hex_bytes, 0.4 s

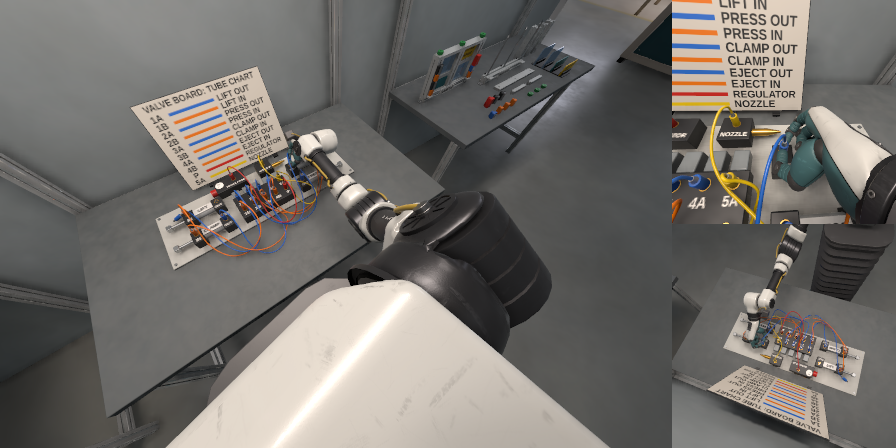R -180 636 638, -52 84 -14, -26 0 97, 3, tips 18 34 106, 19 58 107, 7 45 63, -11 43 56, -22 42 51. Base. Head -45 60. Camera 695, 0 87 50, 100 0 0

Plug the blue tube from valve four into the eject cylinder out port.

7B17E887C800800800FFF80681A7E78077ED7E7800800800800800800800800800800800800800800
